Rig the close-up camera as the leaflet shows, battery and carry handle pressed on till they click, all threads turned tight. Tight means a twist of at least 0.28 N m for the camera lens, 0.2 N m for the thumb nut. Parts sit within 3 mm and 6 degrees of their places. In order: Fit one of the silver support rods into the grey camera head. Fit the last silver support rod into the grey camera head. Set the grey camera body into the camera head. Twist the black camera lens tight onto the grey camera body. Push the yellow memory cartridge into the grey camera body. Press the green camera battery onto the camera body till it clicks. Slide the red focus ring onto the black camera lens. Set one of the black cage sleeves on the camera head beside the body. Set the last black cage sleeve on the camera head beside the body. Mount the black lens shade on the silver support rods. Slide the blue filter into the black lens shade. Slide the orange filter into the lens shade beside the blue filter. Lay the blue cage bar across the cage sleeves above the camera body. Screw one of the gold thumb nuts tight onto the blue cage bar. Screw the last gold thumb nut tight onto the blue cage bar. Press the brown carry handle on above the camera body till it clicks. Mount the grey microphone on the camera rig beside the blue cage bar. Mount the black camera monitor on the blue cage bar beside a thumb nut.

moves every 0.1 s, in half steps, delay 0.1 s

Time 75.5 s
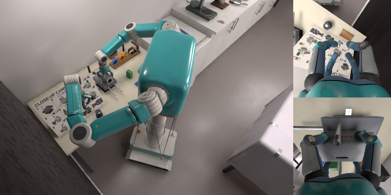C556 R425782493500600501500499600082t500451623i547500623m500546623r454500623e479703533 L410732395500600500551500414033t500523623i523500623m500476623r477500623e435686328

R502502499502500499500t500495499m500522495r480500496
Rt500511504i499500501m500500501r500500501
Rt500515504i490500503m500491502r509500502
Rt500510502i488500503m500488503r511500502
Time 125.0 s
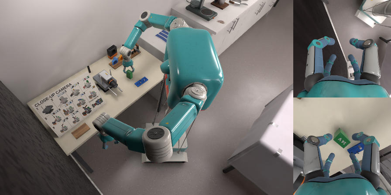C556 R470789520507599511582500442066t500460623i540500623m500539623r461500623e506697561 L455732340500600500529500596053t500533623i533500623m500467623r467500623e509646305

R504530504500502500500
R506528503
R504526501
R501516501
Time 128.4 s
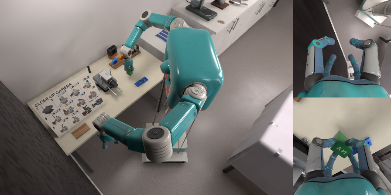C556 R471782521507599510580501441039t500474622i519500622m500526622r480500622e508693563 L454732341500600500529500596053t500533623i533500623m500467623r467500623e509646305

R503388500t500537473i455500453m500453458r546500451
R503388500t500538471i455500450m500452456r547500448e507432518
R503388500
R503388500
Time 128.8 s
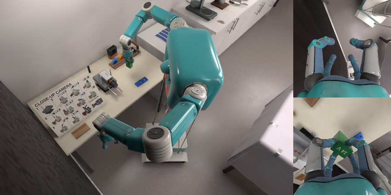C556 R471759521507599510580501441038t500474622i518500622m500526621r480500622e510678568 L454732341500600500529500596053t500533623i533500623m500467623r467500623e509646305

R503392500
R500408500
R501428499
R503458500
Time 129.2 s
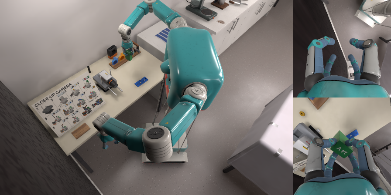C556 R471741521507599510580500440038t500474621i518500622m500526621r480500622e512671569 L455732341500600500529500596053t500533623i533500623m500467623r467500623e509646305

R503484500
hold
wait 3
R503498500
hold
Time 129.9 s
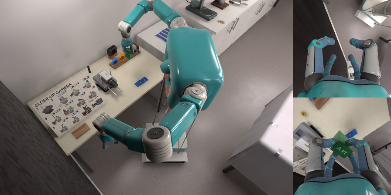C556 R471738521507599510580500440038t500474621i518500622m500526621r480500622e513668570 L454732341500600500529500596053t500533623i533500623m500467623r467500623e509646305

hold
hold
B504500504
B515500514
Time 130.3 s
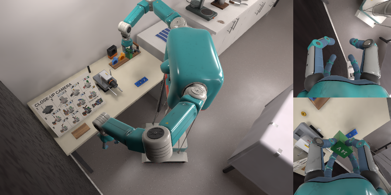C556 R471738521507599510580500440038t500474621i518500622m500526621r480500622e512668570 L454732340500600500529500596053t500533623i533500623m500467623r467500623e509646305

B529501530
R490500496 B542502543
L493504496 B551502552
R496498498500498500500 L500500497 B556502557
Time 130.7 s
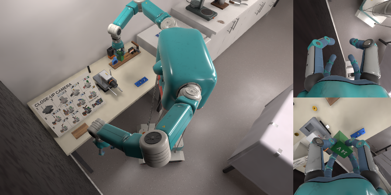C556 R450738511506599511585500448038t500474621i518500622m500526621r480500622e492668565 L449732331500600500521500598053t500533623i533500623m500467623r467500623e507646301

R500496500 B555504554
B548505542
B537506525
R508494502 L504494502 B522508503
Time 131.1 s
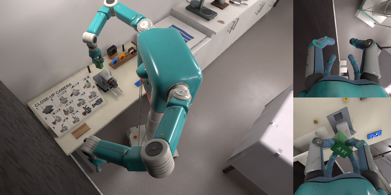C556 R412739488504599512594500466038t500474621i518500622m500526621r480500622e439669547 L447733310501600500501500600053t500533623i533500623m500467623r467500623e510646292

R512494509 L508492507
hold
R508494505
hold
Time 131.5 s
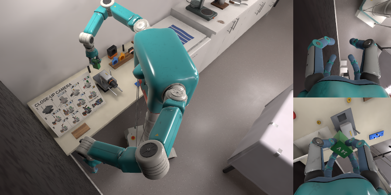C556 R413738491504599511593501464038t500474621i518500622m500526621r480500622e440668548 L443731313500600500504500600053t500533623i533500623m500467623r467500623e504646292

hold
hold
hold
R507494500500502500500t500537472i455500451m499452455r547500447
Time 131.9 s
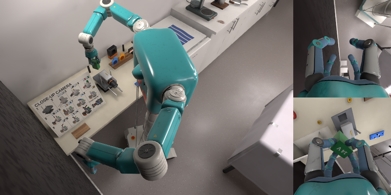C556 R412738491504599511593500464038t500474621i518500622m500526621r480500622e440668549 L442732312500600500504500600053t500533623i533500623m500467623r467500623e504646292

Rm499452455
Rm499452456
R499502514m499452456 B500500500
R498512543m499452456
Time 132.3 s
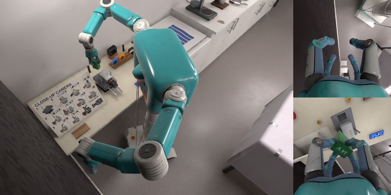C556 R412738490504599511593500463038t500474621i518500622m500526621r480500622e440668548 L442732312500600500504500600053t500533623i533500623m500467623r467500623e504646292

R495522557500510500500m499452456
R497526549500534500500m499452456
R501522532500554500500m499452456
R500518519500562500500m499452456
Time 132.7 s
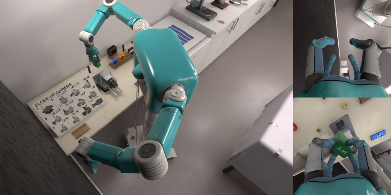C556 R411744501506599510586500448038t500474621i518500622m500526621r480500622e444668553 L442732312500600500504500600053t500533623i533500623m500467623r467500623e504646292

R497514514500564500500m498452456
R497514511500566500500m498452456
R502512511500566500500i455500452m498452456
R502512508500566500500m498452456
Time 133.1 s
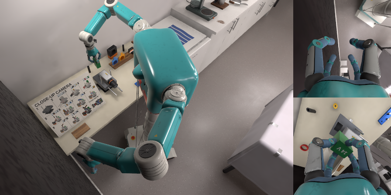C556 R411748503511599506552500415038t500474621i518500622m500526621r480500622e446670555 L442732312500600500504500600053t500533623i533500623m500467623r467500623e504646292

R501512509500566500500m498452456
R500514507500566500500m498452456
R500514507500566500500m498452456e504500502
R501512506500566500500m498452456
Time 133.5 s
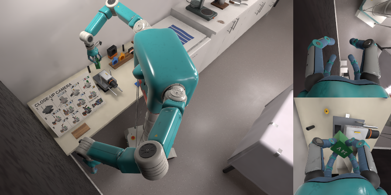C556 R411751505512599501506500400038t500474621i518500622m500526621r480500622e448671556 L442732312500600500504500600053t500533623i533500623m500467623r467500623e504646292

R501514506500566500500m498452456
R501516506502564499500m498452456
R500516507500564500500m498452456
R501520506500566500500m498452456
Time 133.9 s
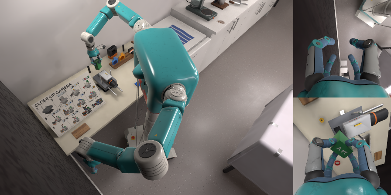C556 R411756506511599495453500411038t500474621i518500622m500526621r480500622e450672557 L442732312500600500504500600053t500533623i533500623m500467623r467500623e504646292

R501532506500556500500m498452456
R501554506500536500500m498452456
R501564506500518500500m498452456
R502556503m498452456r546500446
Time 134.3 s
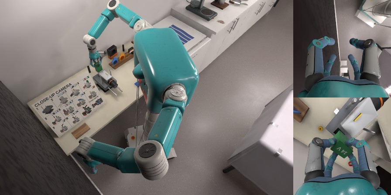C556 R411767508509599492430500429038t500474621i518500622m500526621r480500622e450678557 L442732312500600500504500600053t500533623i533500623m500467623r467500623e504646292

R501536502m498452456
R503516501m498452455
Rm498452456
Rm498452456
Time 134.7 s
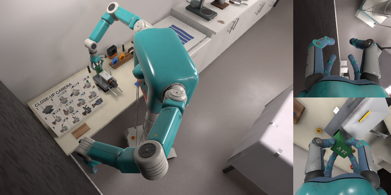C556 R411772508509599492429500429038t500474621i519500622m500526621r480500622e449681556 L442732312500600500504500600053t500533623i533500623m500467623r467500623e504646292

Rm498452455
Rm498452455
R500494500m498452455
Rm498452455
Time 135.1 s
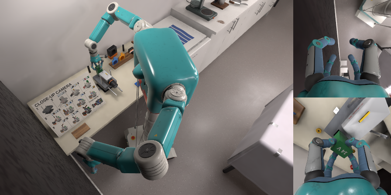C556 R411772508509599492430500429038t500474621i519500622m500526621r480500622e449681556 L442732312500600500504500600053t500533623i533500623m500467623r467500623e504646292

R500494500m498452455
Rm498452455
Rm498452455
Rm498452455
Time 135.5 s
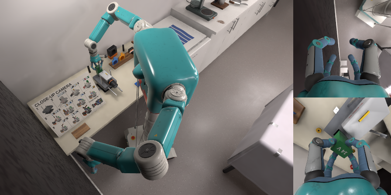C556 R410772508509599492430500429038t500474621i519500622m500526621r480500622e449681556 L442732312500600500504500600053t500533623i533500623m500467623r467500623e504646292

Ri461500467m500452456r542500461
Ri487500492r518500489
Ri526500505r474500505
hold
Ri526500504r474500504
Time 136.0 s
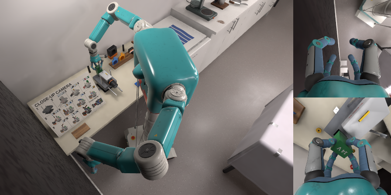C556 R410772508509599492430500429038t500474621i528500625m500526622r472500625e449681556 L442732312500600500504500600053t500533623i533500623m500467623r467500623e504646292

Rt500537473i527500499r473500499
Ri527500496r473500496
Ri527500494r473500494
Ri526500491r474500491
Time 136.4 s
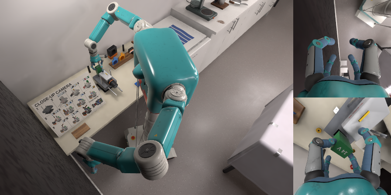C556 R410772508509599492430500429038t500474621i565500624m500526622r434500624e449681556 L442732312500600500504500600053t500533623i533500623m500467623r467500623e504646292

Ri525500488r475500488
Ri522500488r477500486
Ri516500490r484500489
hold
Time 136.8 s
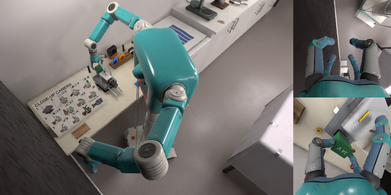C556 R410772508509599492430500429038t500474621i591500612m500526622r409500612e449681556 L442732312500600500504500600053t500533623i533500623m500467623r467500623e504646292

Le504508500
R503502501501500502500
R504508500502502503500
R503512501
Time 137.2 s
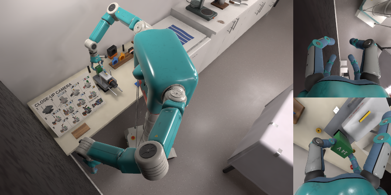C556 R411773508508599492429500429038t500474621i596500609m500526622r403500608e449682557 L442732312500600500504500600053t500533623i533500623m500467623r467500623e504647292

R504516500503500501500
R503514501504500502500
R503512501
R503510501
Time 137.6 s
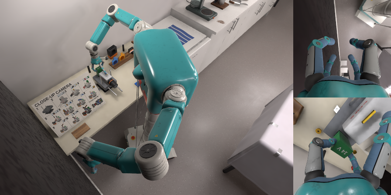C556 R411777508507600494429500430038t500474621i596500608m500526622r403500608e449684556 L442732312500600500504500600053t500533623i533500623m500467623r467500623e504647292

R503510501
hold
R502500499
hold
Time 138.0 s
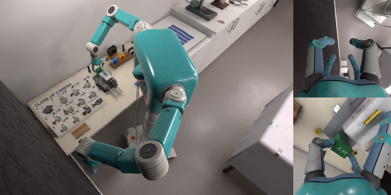C556 R411779508506600494429500430038t500475621i596500608m500526622r403500608e449685556 L442732312500600500504500600053t500533623i533500623m500467623r467500623e504647292

hold
R501506502
R501514502500502500500
R503518501
R503520501
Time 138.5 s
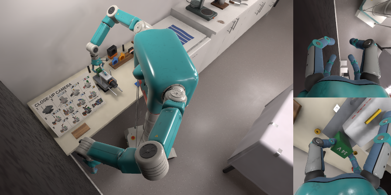C556 R411780508506600494429500430038t500475621i596500608m500526621r403500608e449686555 L442732312500600500504500600053t500533623i533500623m500467623r467500623e504647292

R503524501
R503528501
R504528502
Ri496500502
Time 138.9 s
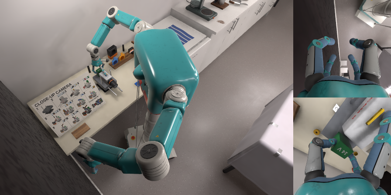C556 R411782508506600494428500430038t500475621i598500607m500527621r403500608e448688555 L443732312500600500504500600053t500533623i533500623m500467623r467500623e504647292

R503520501i495500504
Ri493500505
Ri493500505
R503512501
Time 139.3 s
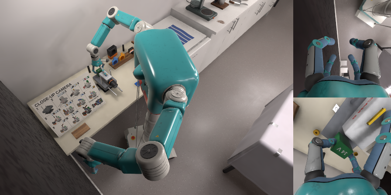C556 R411782508506600493428500430038t500474621i597500607m500526621r403500608e448688555 L443732312500600500504500600053t500533623i533500623m500467623r467500623e504647292

R503506501i492500505
R503502501
R503496501
R503494501
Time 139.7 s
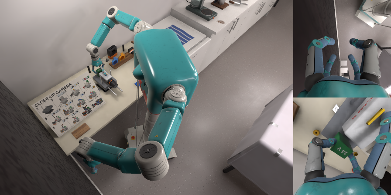C556 R411781508507599493428500430038t500474621i594500609m500526621r403500608e448687555 L442732312500600500504500600053t500533623i533500623m500467623r467500623e504647292

R501490502
hold
hold
R501494502
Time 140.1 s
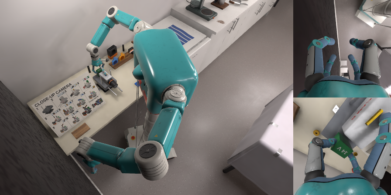C556 R411781507507599493428500430039t500474621i593500610m500526622r403500608e449687555 L442732312500600500504500600053t500533623i533500623m500467623r467500623e504647292

R501498502
hold
hold
hold
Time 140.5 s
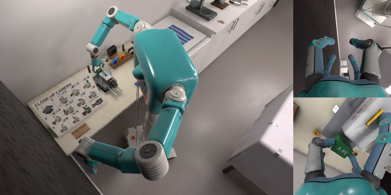C556 R411781507507599493428500430039t500474621i593500610m500526622r403500608e449687555 L442732312500600500504500600053t500533623i533500623m500467623r467500623e504647292

Rt500511494i507500495m500474486
Rt500479499m500510500
Rt500469498i507500494m500517500
Rt500467497i501500499m500519501
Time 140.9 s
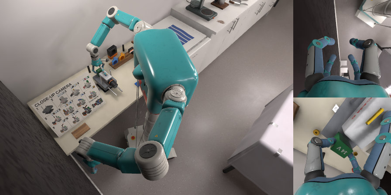C556 R411781507507600493428500430050t500464621i599500606m500528621r403500608e449687555 L442732312500600500504500600053t500533623i533500623m500467623r467500623e504647292

R503498501t500492500i498500501m500520499
Rt500509503i498500502m500507501r499500499
Rt500514504m500500501
Rt500509502
